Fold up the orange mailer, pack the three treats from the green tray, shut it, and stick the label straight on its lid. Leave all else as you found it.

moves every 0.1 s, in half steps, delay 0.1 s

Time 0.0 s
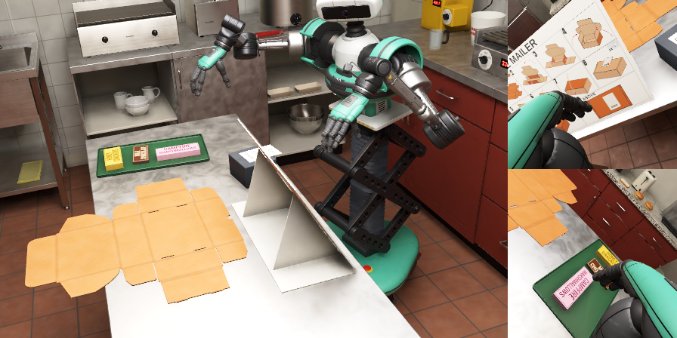C528 R456655693499600500414499450096t515488623i521606624m504606625r487607622l472604602e483646782 L552665597500600500586500551096t515512623i521394624m504394625r487393622l472396602e632675625

hold
R500494500 L500496500
R501486502e504480505 L503486501e503488501
R503474501e506462508 L503474501e505474502
R503462503e510450509 L503462501e506460504
R503456503498500501500e512446508 L501458502e506454504
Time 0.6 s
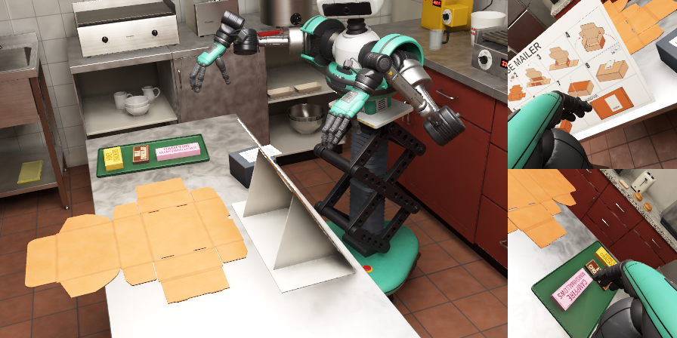C528 R456651693499600500414499450096t515488623i521606624m504606625r487607622l472604602e484642782 L552662597500600500586500551096t515512623i521394624m504394625r487393622l472396602e632672625

R501448502e514438507 L501448502498500501500e506446504
R500444500e512436503 L501444502e507442501
R500450500e512442501 L500448500e505446502
R500458500e512448501 L499458498e504452505
R500458500e512446501 L500456500e504452505
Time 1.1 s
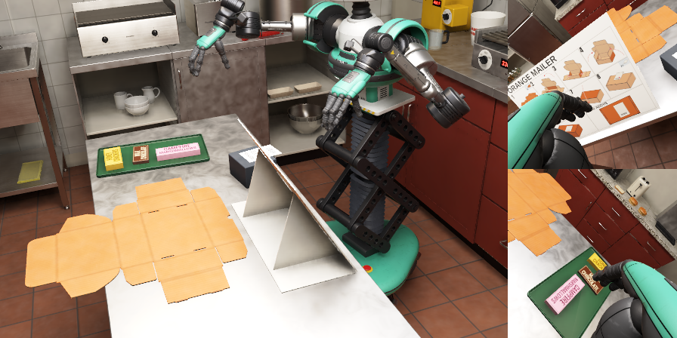C528 R457638694499600499414499450096t515488623i521606624m504606625r487607622l472604602e487626784 L552648597499600500586501551096t515512623i521394624m504394625r487393622l472396602e634658626

R500454500e512444501 L500456500e506450504
R500454500e509446500 L500456500e503450503
R500460500e509452500 L500460500e503454503
R500462500e509454500 L498458501e503456503
R500460500e509452500 L498458501e502454504
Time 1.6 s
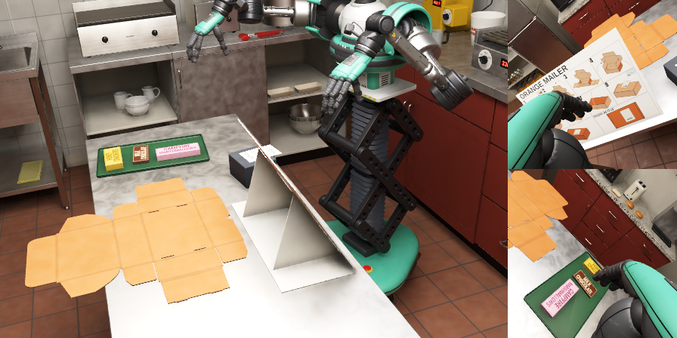C528 R456626694499600499414499450096t515488623i521606624m504606625r487607622l472604602e490612784 L552636597499600500586501551096t515512623i521394624m504394625r487393622l472396602e635645627

R500456500e509448500 L500456500e503452503
R500458500e506450499 L500456500e503454503
R500460500e506452499 L500460500e501456502
R500462500e506454499 L498460501e501458502
R498462501e504456500 L498462501e501458502
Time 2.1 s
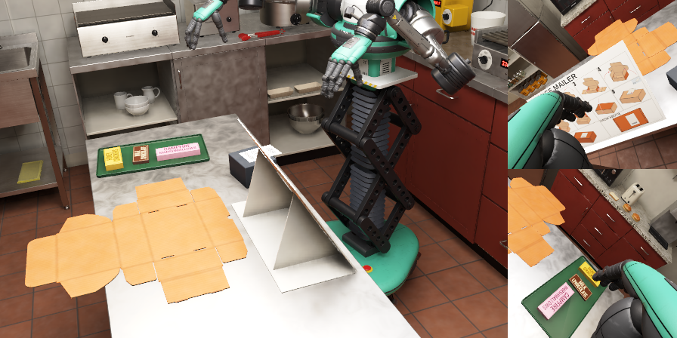C528 R456615693499600499414499450096t515488623i521606624m504606625r487607622l472604602e491599785 L552625597499600500586501551096t515512623i521394624m504394625r487393622l472396602e635632627

R498462501502500499500e504456500 L500462500e503458503
R498460501e504452498 L500460500502500499500e501456502
R500458500e504452500 L500458500e501454502
R500462500e503454503 L500462500e503456503
R500472500e502458505 L500472500e507462506
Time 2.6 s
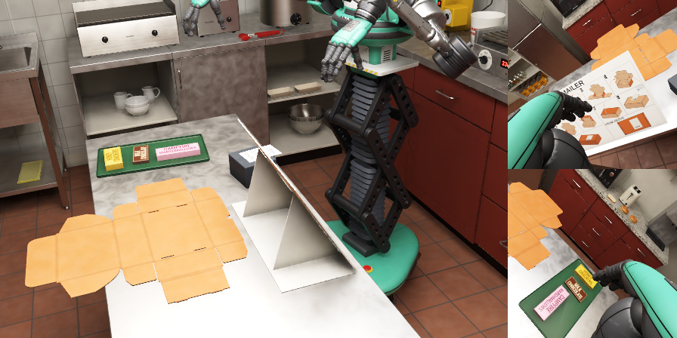C528 R456604693499600500414499450096t515488623i521606624m504606625r487607622l472604602e493587785 L552614597499600501586500551096t515512623i521394624m504394625r487393622l472396602e635621627

R500482500e502470504 L500482500e506474504
Re501486502
hold
L500498500
hold
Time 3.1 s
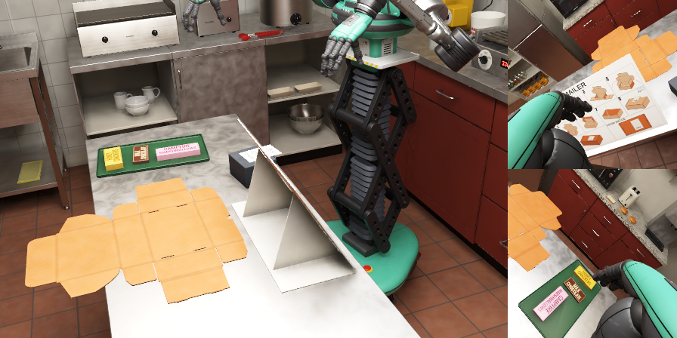C528 R456602693499600500414500450096t515488623i521606624m504606625r487607622l472604602e493581785 L552612597500600501586500551096t515512623i521394624m504394625r487393622l472396602e636616628

hold
hold
B502503500
B505508499
B508515499
B512521498
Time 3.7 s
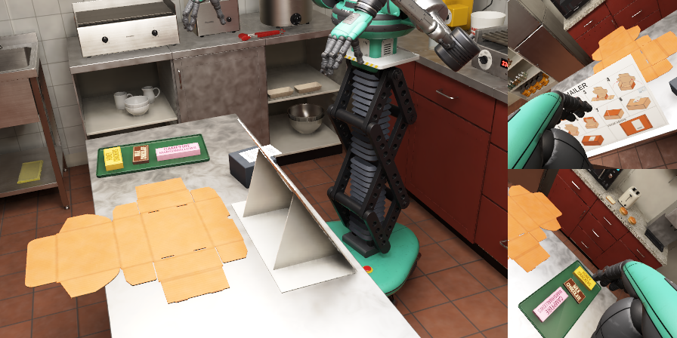C528 R456601693499600500414499450096t515488623i521606624m504606625r487607622l472604602e493581784 L552611597499600500586500551096t515512623i521394624m504394625r487393622l472396602e636615626

B516528498
B519533498
B522539497
B525543496
B528548496
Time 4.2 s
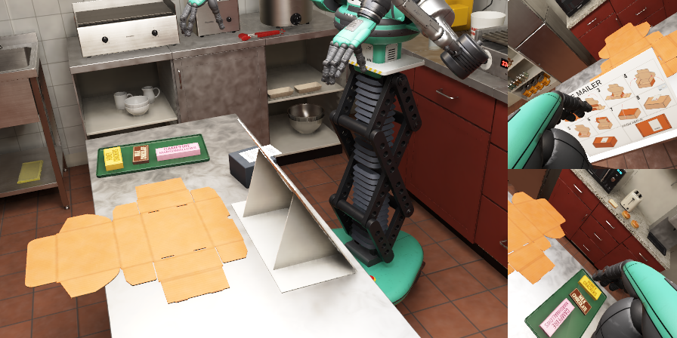C528 R456601676499600500413499450096t515488623i521606624m504606625r487607622l472604602e494581767 L551611579500600500586500550096t515512623i521394624m504394625r487393622l472396602e636615608

B530552497
B532556496
B534559495
B536561495
B536563495
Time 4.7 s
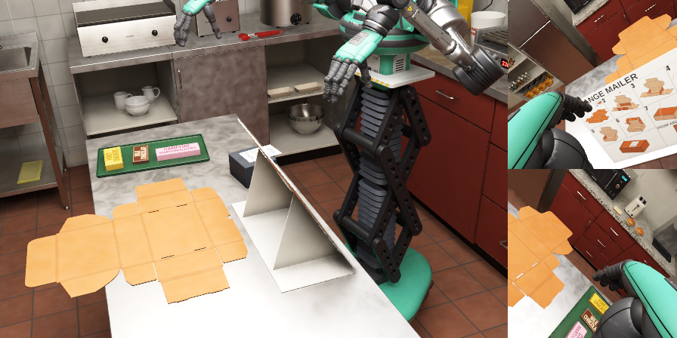C528 R455601645499600500412499452096t515488623i521606624m504606625r487607622l472604602e494581736 L548611547500600500587500549096t515512623i521394624m504394625r487393622l472396602e634615575

B537563495
B537564495
B537564496
B536563496
B535561495
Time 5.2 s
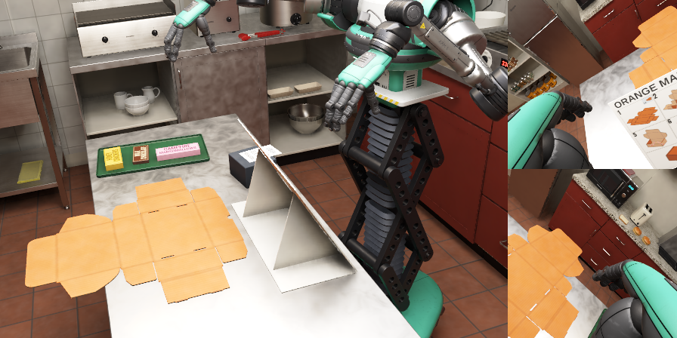C528 R453601608499600500412499453096t515488623i521606624m504606625r487607622l472604602e494581699 L545611508500600501588500547096t515512623i521394624m504394625r487393622l472396602e631615536

B534559495
B532556496
B530552496
B528548496
B526544496
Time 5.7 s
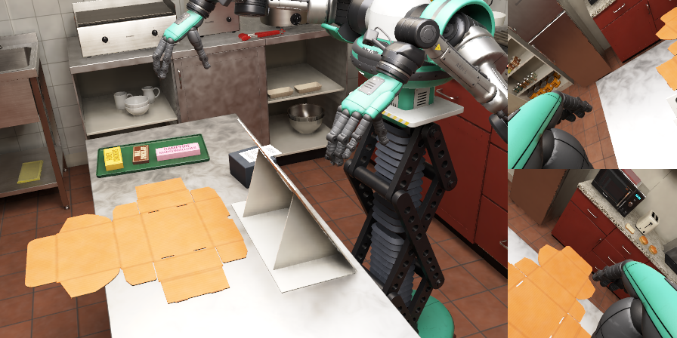C528 R451601575499600500411499455096t515488623i521606624m504606625r487607622l472604602e494581665 L541612473500600501589500546096t515512623i521394624m504394625r487393622l472396602e628615500

B523539497
B519533498
B516527498
B512522498
B509515499
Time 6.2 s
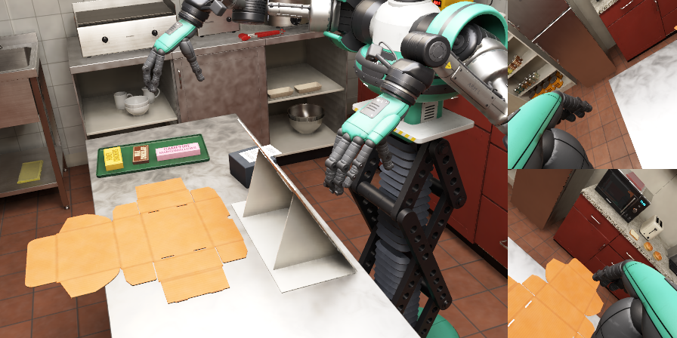C528 R450601553499600500410500456096t515488623i521606624m504606625r487607622l472604602e493581643 L538612451500600501589500545096t515512623i521394624m504394625r487393622l472396602e625615477

L501496506 B505509500
hold
hold
hold
hold
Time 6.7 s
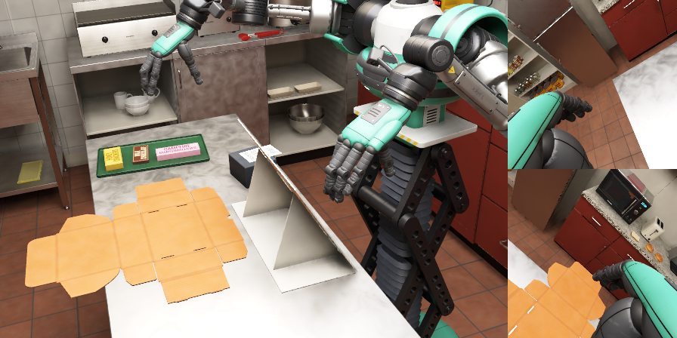C528 R449601549499600500410499456096t515488623i521606624m504606625r487607622l472604602e493581638 L538611446500600501589500545096t515512623i521394624m504394625r487393622l472396602e624615471

hold
hold
L483506536504502500500t500496501i500504501m500504500r500505500l500503502
L467512578508502499500t500490501i500510501m500510500r500510500l500507504
L457514597510502498500t500489501i500512501m500512500r500512500l500509504
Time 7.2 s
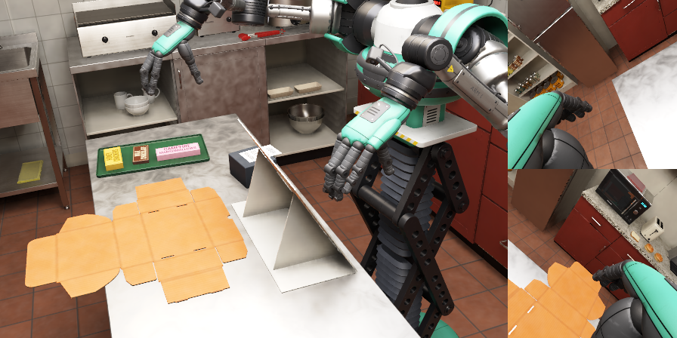C528 R449601549499600500410499456096t515488623i521606624m504606625r487607622l472604602e493581638 L537612449499600502590500544096t515511623i521395625m504394625r487394622l472396603e624616472

L456514598510502498500t500487500i500512500m500512500r500512500l501509504
L457514595513504499500t500488500i500511500m500512500r500512500l501508503
L459516595513504499500t500488500i500511500m500512500r500512500l500509502
L458514593511504500500t500496500i500501500m500501500r500506500e454508505
L458514593511502500500t500486499i500506500m500503500r500505500l500506501e458500503
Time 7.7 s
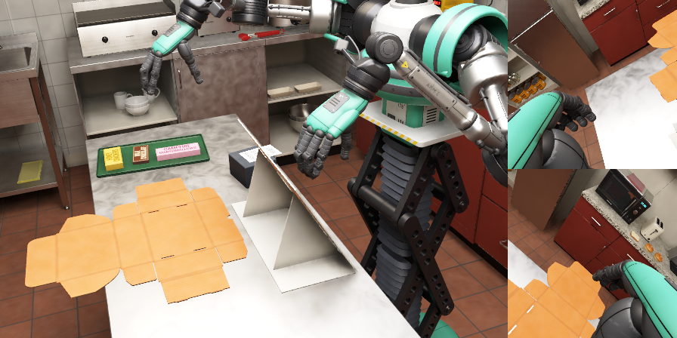C528 R449601549499600500410499456096t515488623i521606624m504606625r487607622l472604602e493581638 L526616475502599511591494542063t515492624i521415626m504414625r488414622l473410609e613620473

L459514595513502499500t500497500i500504500m500504500r500503500l500504500e451506508
L459516595513504499500t500491500i500506500m500505500
L459516595511504500500t500503500i500501500m500501500e446508515
L459516595511502500500m500502500e449502514
L460516594511502500500e445506520
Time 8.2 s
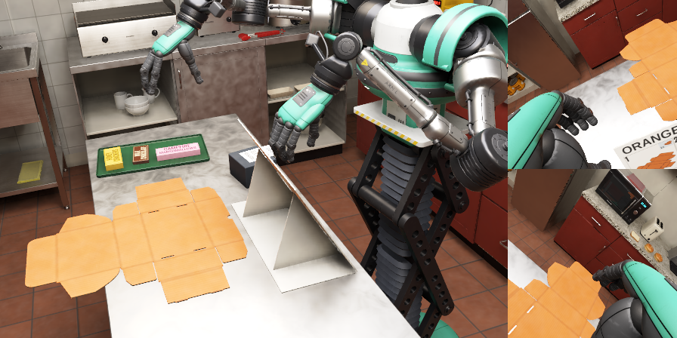C528 R449601549499600500410499456096t515488623i521606624m504606625r487607622l472604602e493581638 L515620500504598521592488538049t515483624i521420626m504418625r488419622l472418609e599622475

L460516594513504499500e437512530
L458514593513504499500e436514534
L459516595511502500500
L459516595511502500500
L460516594510502498500
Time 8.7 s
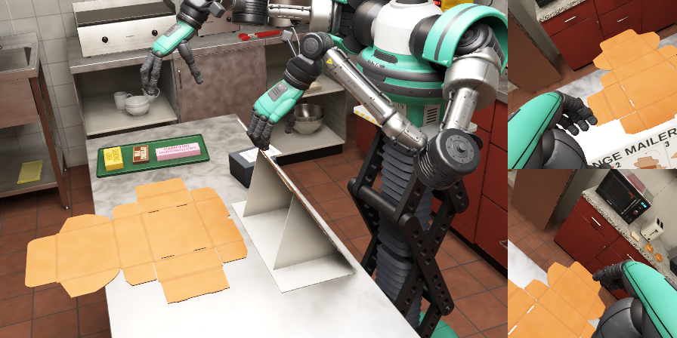C528 R449601549499600500410499456096t515488623i521606624m504606625r487607622l472604602e493581638 L504625525506595531592483535052t515487624i521420626m504420625r488419622l472417609e583624483

L460516594511502500500
L462514589511502500500
L477510556
hold
hold
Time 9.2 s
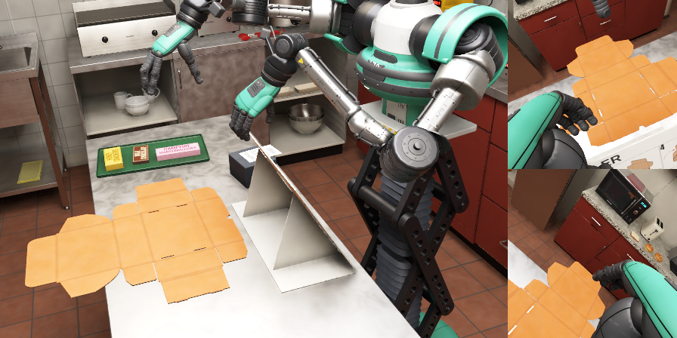C528 R449601549499600500410499456096t515488623i521606624m504606625r487607622l472604602e493581638 L494629548508592538593479531052t515487624i521420626m504420625r488419622l472417609e570627494

L503498497
hold
hold
L504526500t500495500i500505500m500505500r500505500l500505500
L511550500t500493500i500504500m500502500r500506500l500506500
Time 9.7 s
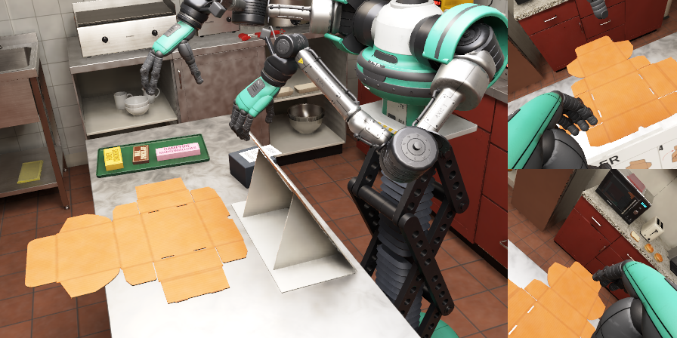C528 R449601549499600500410499456096t515488623i521606624m504606625r487607622l472604602e493581638 L494629548507592538593479531052t515487624i521420626m504420625r488419622l472417609e570627494

L516560502t500498500i500502500m500502500r500502500l500503500
L518556501t500496500i500505500m500505500r500504500l500505500
L516548502t500497500i500506500r500505500l500505500
L515540504m500505500
L516538506t500496500i500503500m500504500r500504500
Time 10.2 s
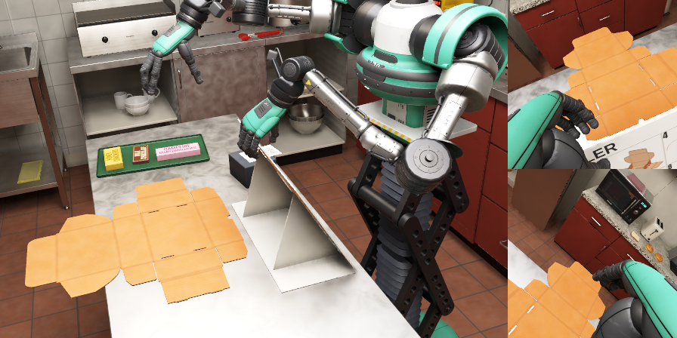C528 R449601549499600500410499456096t515488623i521606624m504606625r487607622l472604602e493581638 L498642548507592539593479531039t515481624i521427626m504426625r488426622l472425609e578634493

L514534507t500496499i500504499m500502499
L510522502t501485497i500509498m500504499r500501500
Lt500501500i500501500m500501500
Lt500495500i500502500m500502500
Lt499504502i500499501m500501501r500503500l500503500
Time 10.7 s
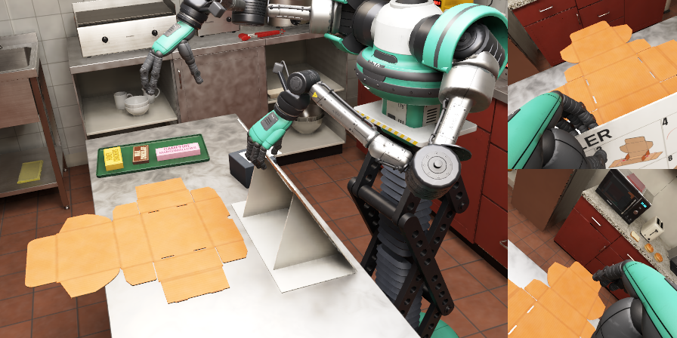C528 R449601549499600500410499456096t515488623i521606624m504606625r487607622l472604602e493581638 L501649549507592539593479532022t516470623i521435624m504431625r488430622l472427609e583637493

Lt500498501i500504500m500504500r500505500l500505500
Lt500498500m500504500r500505500l500505500
Lt500496500i500504500m500505500r500505500l500505500
Lt500496500i500504500m500505500r500505500l500505500
Li500504500m500505500r500505500l500505500
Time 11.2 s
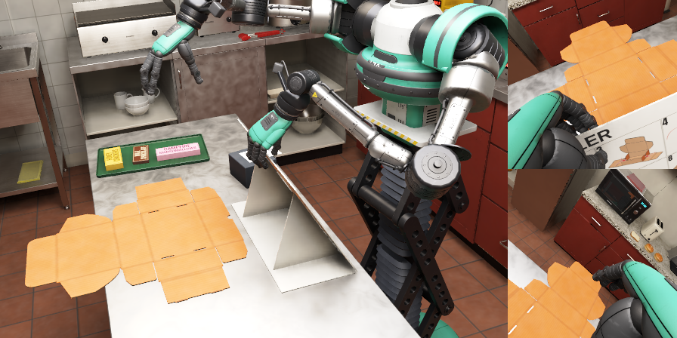C528 R449601549499600500410499456096t515488623i521606624m504606625r487607622l472604602e493581638 L501649549508592539593479531019t515471624i521437625m504436625r488435622l472433609e583637493

Lt500497500i500504500m500505500r500505500l501505500
Lt500496500i500504500m500505500r500505500l501505500
Li500504500m500505500r500505500l500505500
Lt499496500i500505500m500505500r500505500l500505500
Lt499496500i500505500m500505500r500505500l500505500
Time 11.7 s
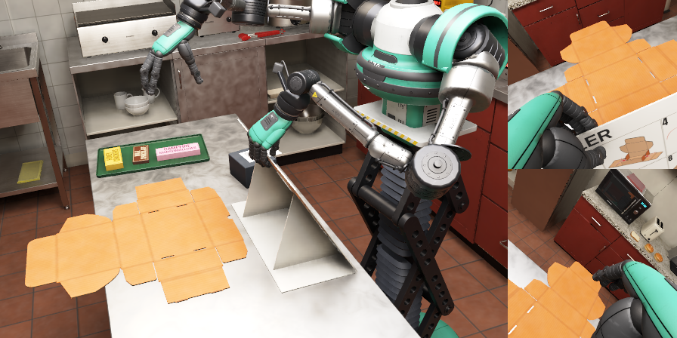C528 R449601549499600500410499456096t515488623i521606624m504606625r487607622l472604602e493581638 L501649549507592539593479531007t516465624i521443625m504444625r488443622l473441609e583637493

Lt500496500i500499500m500505500r500505500l500505500
Lt500495500i500498500
Lt501494498i500505498m500501499r500505500l500505500
Lt502482493i499512496m500504497r500503499
Lt504471486i499517493m500508495r501505498l501502499
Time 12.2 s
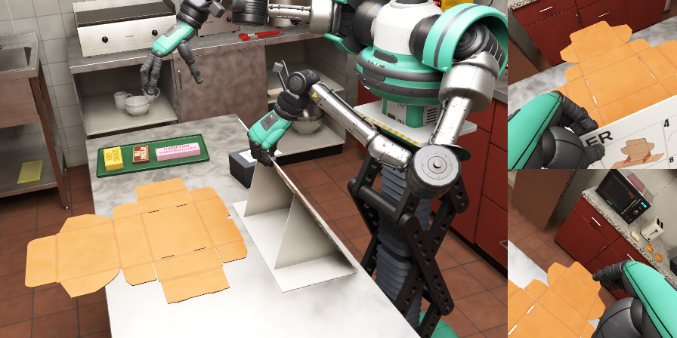C528 R449601549499600500410499456096t515488623i521606624m504606625r487607622l472604602e493581638 L501649549508592539593479531001t515462625i521445625m504448626r487449622l472447609e583637493

Lt504469484i499516493r501506497l502502499
L500498500500500500500i498516493m501508496
Lr501505498
L503496501t501470485i494517492
L513490505
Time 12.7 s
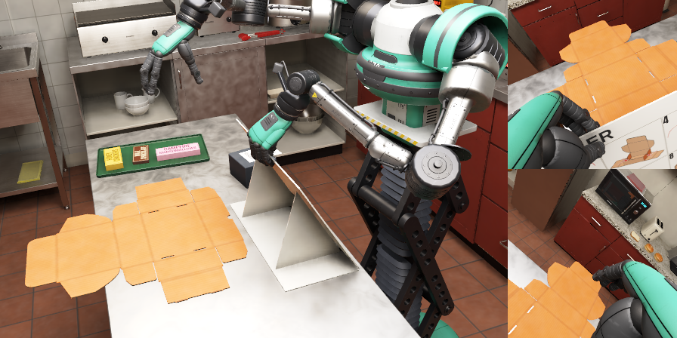C528 R449601549499600500410499456096t515488623i521606624m504606625r487607622l472604602e493581638 L501649549508592539593479531000t517460623i521447625m504449625r487451622l473449609e583637493

L526484510
L533480512
L537480510t500472486i497519491
L537480510
L536482513
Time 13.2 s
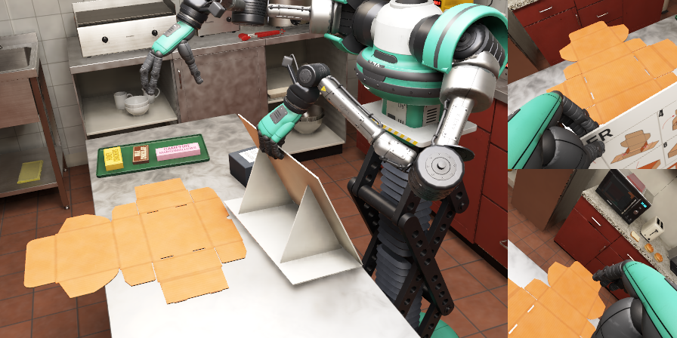C528 R449601549499600500410499456096t515488623i521606624m504606625r487607622l472604602e493581638 L507646551507592539593479531000t517459623i522447626m504449625r488451622l473450609e585637492

L534484513
L533482512e506496493
L523476507e497492493
L513466505
L505462502
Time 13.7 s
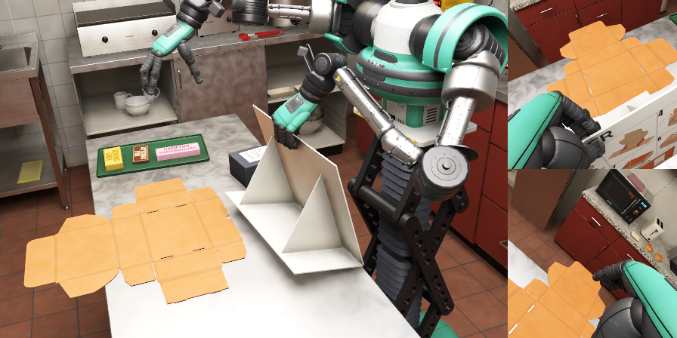C528 R449601549499600500410499456096t515488623i521606624m504606625r487607622l472604602e493580638 L516641554507592538593480531000t517460624i524448625m505449625r488451622l473450609e586636490

L500460500e479476492
L500474500e487478490
Lt499471485r501505497e496490495
hold
hold
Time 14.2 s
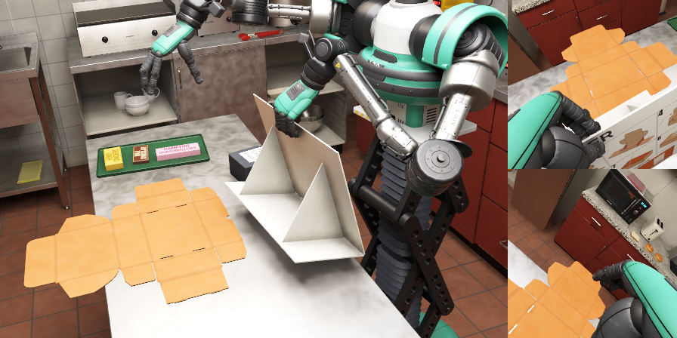C528 R449601549499600500410499456096t515488623i521606624m504606625r487607622l472604602e493580638 L516634554508592538593479531000t517460624i524448625m505449625r488451622l473450609e582632489

L493496479500490500500
L486496458500482500500
L480498439502474499500
L477500427500470500500
L474500422500468500500
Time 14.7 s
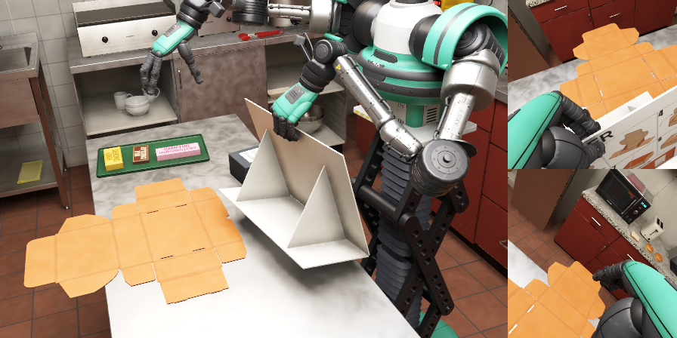C528 R449601549499600500410499456096t515488623i521606624m504606625r487607622l472604602e493581638 L514634547503592540589479541000t517461624i524448625m505449625r488451621l473450609e585632487

L473498422500468500500
L471498423500468500500
L471498423498468501500
L473498422498468501500
L473498422500468500500
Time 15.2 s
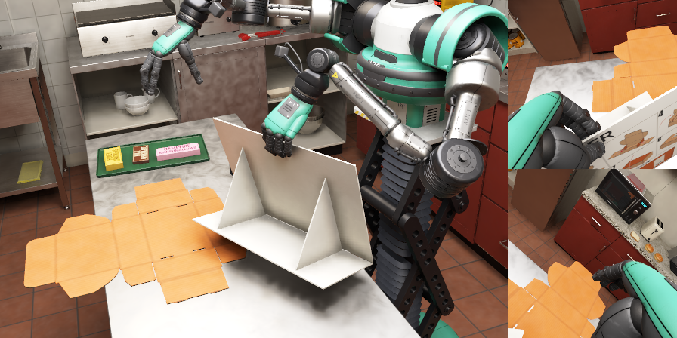C528 R449601549499600500410499456096t515488623i521606624m504606625r487607622l472604602e493580638 L505634526492592539573479565000t517461624i524448625m505449625r488451621l473450609e589630484

L473498422500468500500t498471485i496519491m500506497r501504498
L470498421499468498500
L470498421499468498500
L471498423498470501500i499518492
L470498421498468501500e490484493
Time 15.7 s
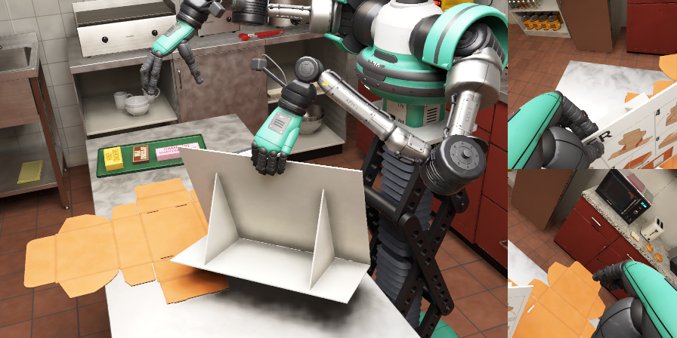C528 R449601549499600500410499456096t515488623i521606624m504606625r487607622l472604602e493580638 L497634505482592535551478583000t515460624i520448625m504449625r488452621l473450609e588628482

L472498421500468500500
L472498421500468500500i500518491m501507497r500502499
L470498421498468501500
L470498421498468501500
L471498423500468500500
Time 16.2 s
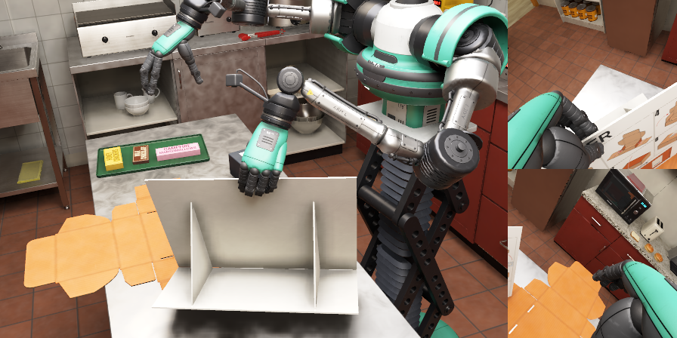C528 R449601549499600500410499456096t515488623i521606624m504606625r487607622l472604602e493581638 L489634483472592528525479595000t515460624i519448625m505449625r488451621l473450609e584624482

L471498423500470500500
L471498423498470501500
L472498425498470501500
L474496431498472501500
L477498442498476501500
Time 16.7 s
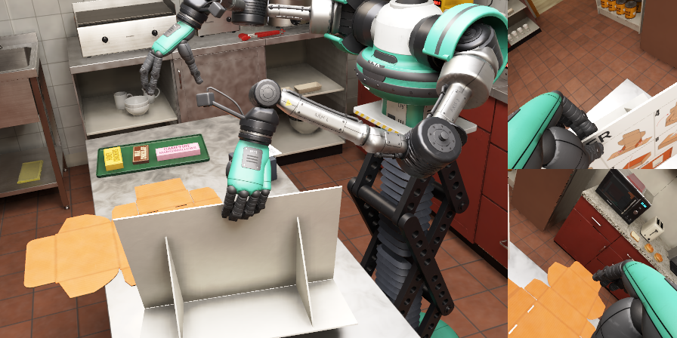C528 R449601549499600500410499456096t515488623i521606624m504606625r487607622l472604602e493581638 L480635462465592519497479598000t515460624i519448625m505449625r488451621l473450609e575618484

L483500455498480501500
L490510472500488500500
L496522486
L498530496
L501530497
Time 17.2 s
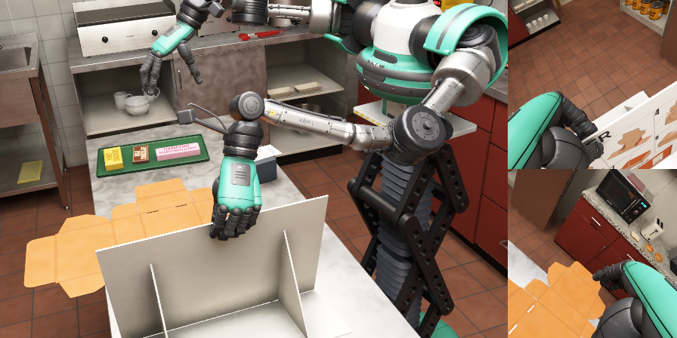C528 R449601549499600500410499456096t515488623i521606624m504606625r487607622l472604602e493581638 L476637451463592514483479596000t515460624i519448625m505449625r488451621l473450609e570614487

L505524487
L509518476
L511514469
L513514466
L513514464
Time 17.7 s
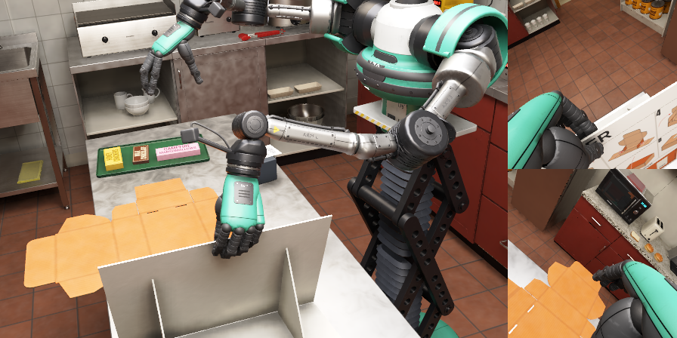C528 R449601549499600500410499456096t515488623i521606624m504606625r487607622l472604602e493581638 L477644446463592514483479596000t515460624i519448625m505449625r488451621l473450609e571616486

L512516467t499472486i500519491m500507496e507494490
L509514472
L508512474
L507512477
L506510480
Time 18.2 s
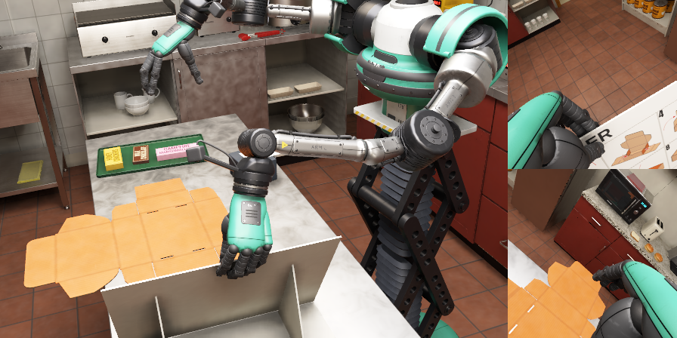C528 R449601549499600500410499456096t515488623i521606624m504606625r487607622l472604602e493581638 L480648438463592514483478596000t516460624i523447626m505449625r488451621l473450609e573615485

L505506487
hold
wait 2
Lt498485494i498510496m500503498r500501499
Lt500499500i500500501m500500501r500500501
Lt500501500i500499500m500499500r500499500l500499500
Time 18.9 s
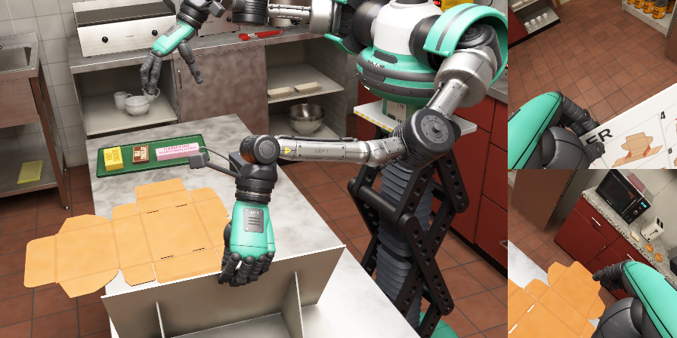C528 R449601549499600500410499456096t515488623i521606624m504606625r487607622l472604602e493581638 L481649435463592514483478596000t516460624i523447626m505449625r488451621l473450609e573615485

Lt500501500i500499500m500498500r500498500l500498500
Lt499501499i500496499m500497499r500497499l500497500
Lt499501499i500500498m500497500r500496500l500496500
Lt499507499i499495497m500490500r500487500l499491500
Lt498514500i499486500m500488500r500483501l498486501
